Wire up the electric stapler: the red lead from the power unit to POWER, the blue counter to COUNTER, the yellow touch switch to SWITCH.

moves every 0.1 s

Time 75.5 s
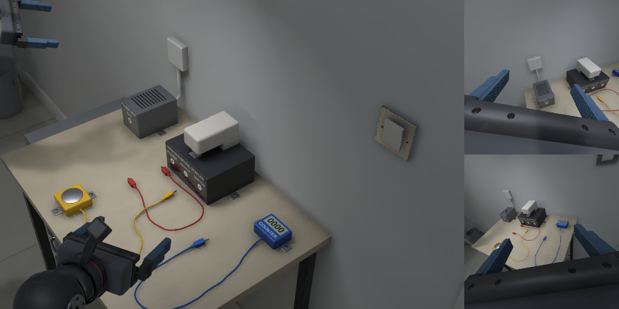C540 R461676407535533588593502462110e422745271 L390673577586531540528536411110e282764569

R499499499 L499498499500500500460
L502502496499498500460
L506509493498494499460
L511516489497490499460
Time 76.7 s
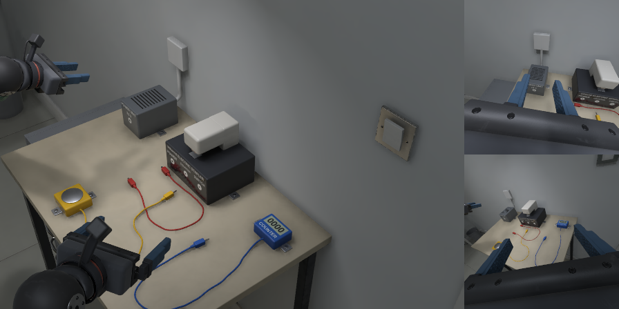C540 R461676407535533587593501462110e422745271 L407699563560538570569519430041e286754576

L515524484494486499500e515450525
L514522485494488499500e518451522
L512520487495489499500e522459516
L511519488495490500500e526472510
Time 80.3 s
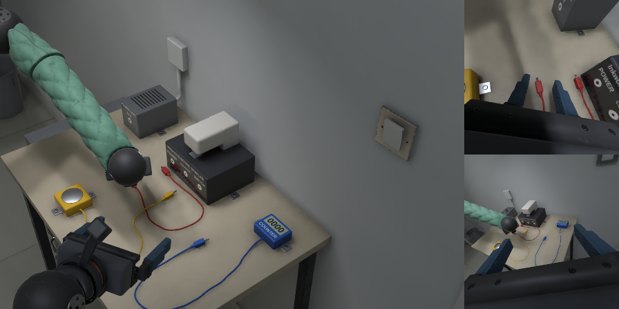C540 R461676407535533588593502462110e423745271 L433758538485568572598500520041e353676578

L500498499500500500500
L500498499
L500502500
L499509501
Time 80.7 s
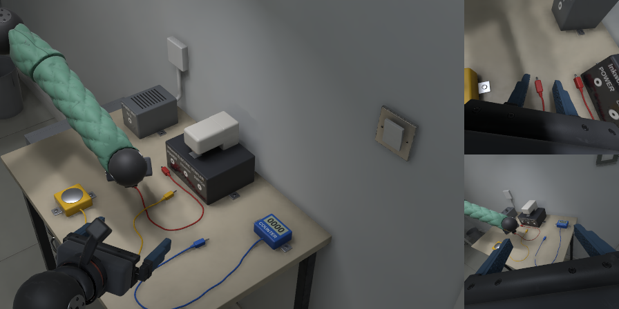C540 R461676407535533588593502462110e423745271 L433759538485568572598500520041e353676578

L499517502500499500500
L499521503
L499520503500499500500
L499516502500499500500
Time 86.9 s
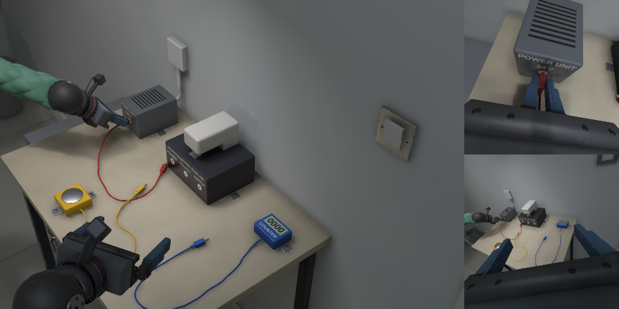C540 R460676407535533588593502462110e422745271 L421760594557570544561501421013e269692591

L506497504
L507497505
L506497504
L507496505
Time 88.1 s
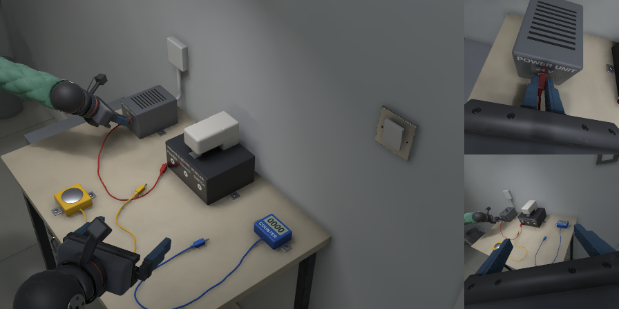C540 R461676407535533587593502462110e422745271 L422760595557569544561501421013e270692591

L498496498
hold
L498496498501500500500
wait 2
L499498499
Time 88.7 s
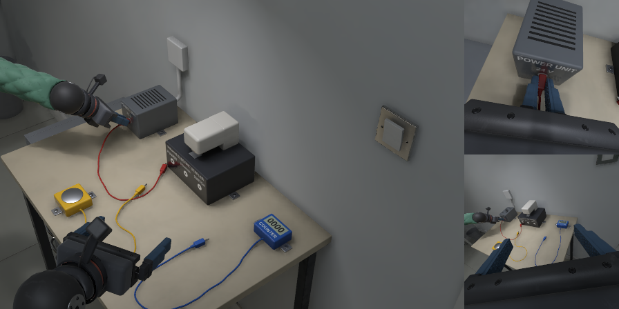C540 R461676407535533587593502462110e422745271 L422760595558569544561500421013e269692591

hold
hold
hold
L499498499
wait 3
L499498499500500500517
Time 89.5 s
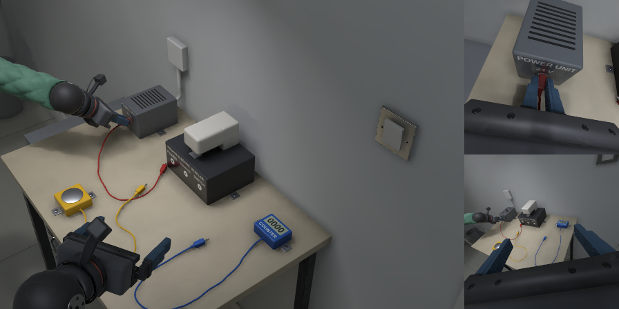C540 R461676407535533588593502462110e422745271 L422760595558568545561500421013e269692591

hold
hold
hold
R499499499500500500460
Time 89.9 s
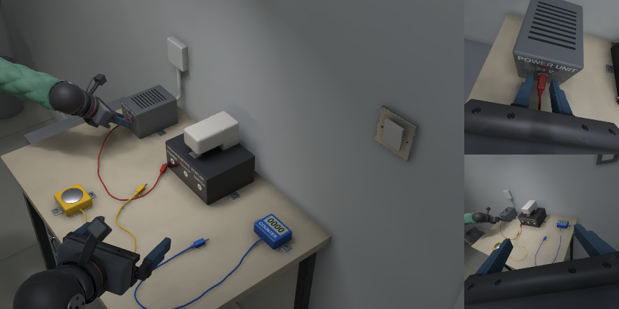C540 R461676407535533588593502462110e422745271 L422760595558568544561500421030e269692591

R497497501499499502460 L498493497
R493495504498498504460 L494485495
R488493508496497508460 L491477489
R484492512494496511460 L491472483500499500500
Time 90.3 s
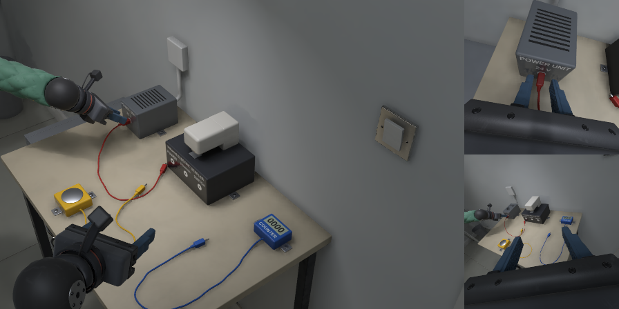C540 R459675409531538587593506464070e425742274 L420756593558568545561500421030e266692590

R481490516493496513460 L498475471500497500500
R479490521491497515500 L507484458501495499500
R479492525490499516500 L514492448501494499500
R478493529489501516500 L516495444501493500500
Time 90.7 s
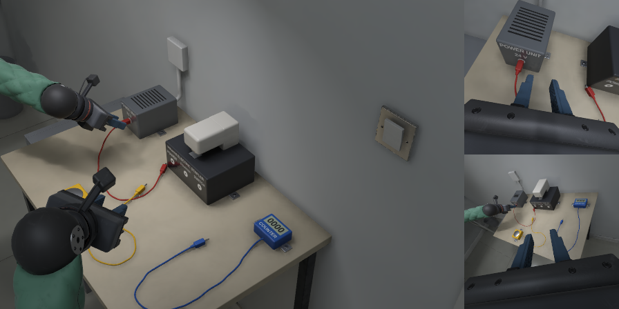C540 R450672420517555582591523466030e436732285 L423749575555568549566500425030e274690591

R479495530489503515500 L515496446500493500500
R478496533488504514500 L515495446500493499500e562483502
R479499536488506513500 L514495445500493499500e568480499
R481503540488508511500 L515494444501493500500
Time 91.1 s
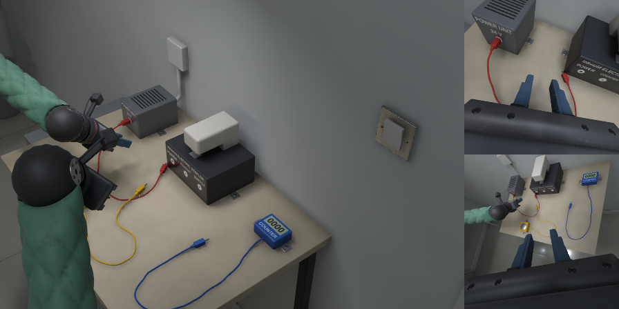C540 R442672435510571570582534455030e446719303 L429748553550567555574500432030e296684593

R483509542488510509500 L515498446501492500500
R484513544487511507500 L516502447501491499500
R486516544488512505500 L515509454500491499500e574493484
R487518545490513503500 L514516464500492500500
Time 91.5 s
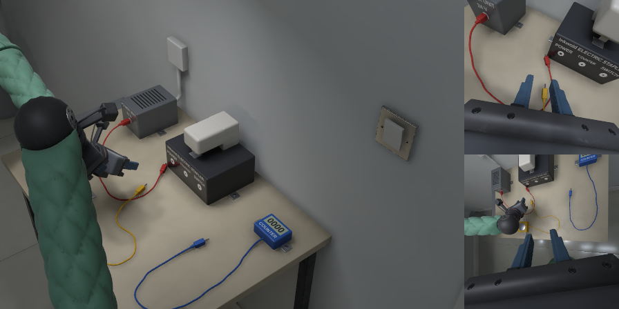C540 R437677451511582557572533439030e452708324 L435750535545566560581500441030e325679588

R490519540492512501500e504492548 L510520479500494500500
R490518535493510500500e503490537 L505521491501496500500
R493515527495508499500e502479522 L502514499
R495509519497506498500e502478511 L500504501
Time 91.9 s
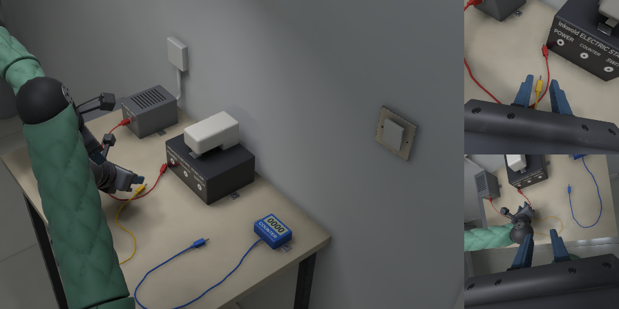C540 R434686468519587545561525425030e454701338 L438758530541566564584500446030e337681585

R497505510e500489509
R498502503500501500500e500501504 L499499498
hold
hold
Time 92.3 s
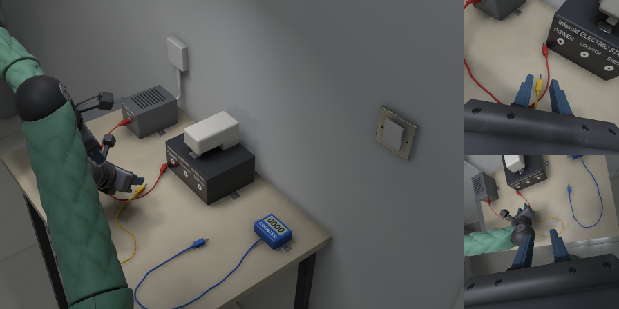C540 R433687469520588544559525423030e454698340 L438758530541566564584500446030e338681585

hold
hold
hold
R498497498
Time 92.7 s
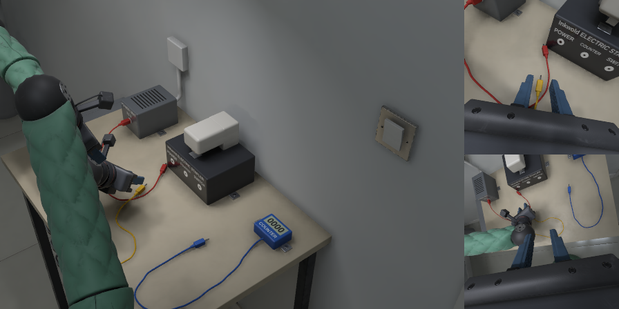C540 R433687470520588544559525423030e454697340 L438758530541566564584500446030e337681585

R498497498
hold
hold
L500506500500500500494
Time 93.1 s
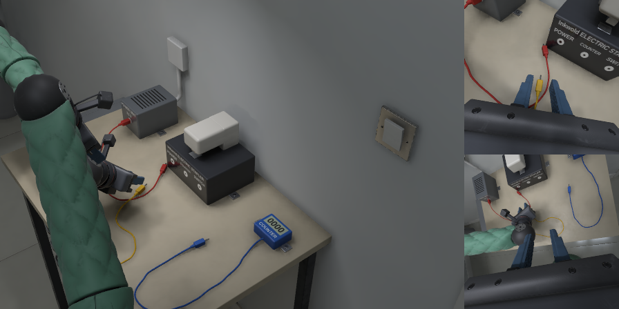C540 R433686470520588544559525423030e454697340 L438758530541566564584500446030e337681585

L501514501
L502519502499499500500
L503519503
L502516502e507506498
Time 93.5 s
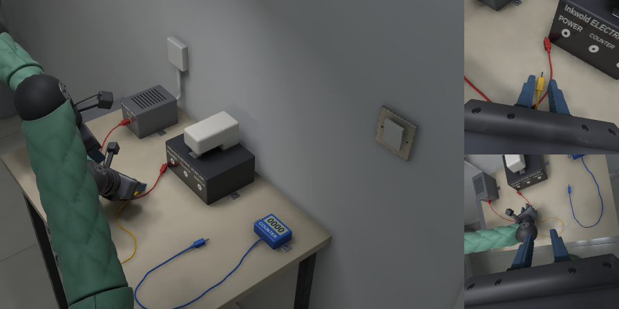C540 R433686470520588544559525423030e454697340 L439767532540566563585500447024e339685584

L501510500e507503498
L500503500
hold
hold
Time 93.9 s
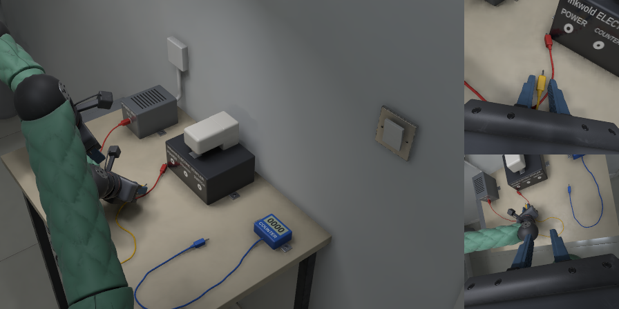C540 R433686469520588544559525423030e454697340 L440769532540566563585500447024e340685584

L499499499500500500476
hold
hold
hold
hold
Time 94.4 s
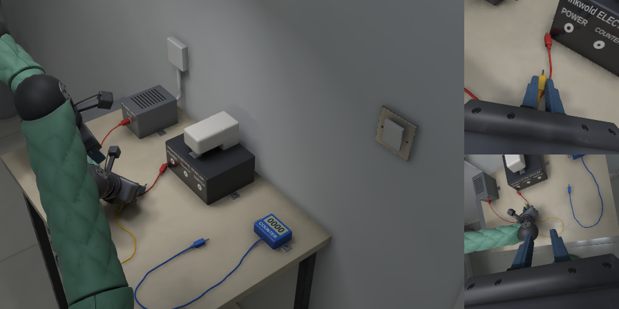C540 R433686470520588544559525423030e454697340 L440769532540566563585500447013e340685584

hold
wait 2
R499498498500500500491 L499491499
R498499500 L499483500
R497503506499502499500 L496475502
